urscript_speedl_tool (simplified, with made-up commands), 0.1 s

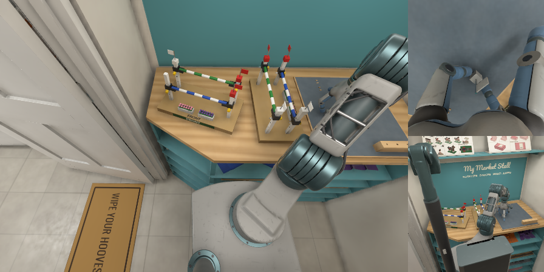R 563 644 503, 0 100 0, -95 0 30, 31, tips 0 -25 158, 124 0 138, 0 25 158, -124 0 138. Base. Camera 674, 0 87 50, 100 0 0

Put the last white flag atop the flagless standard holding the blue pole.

speedl(in_tool([0.000, 0.000, 0.000, 0.00, 0.00, 0.00]), a=5)
rq_move(221)
set_thumb([0.000, 0.031, 0.000])
set_index([0.000, 0.000, 0.000])
set_middle([0.000, -0.024, 0.000])
set_ring([0.000, 0.000, 0.000])
set_base([0.000, 0.000, 0.00])
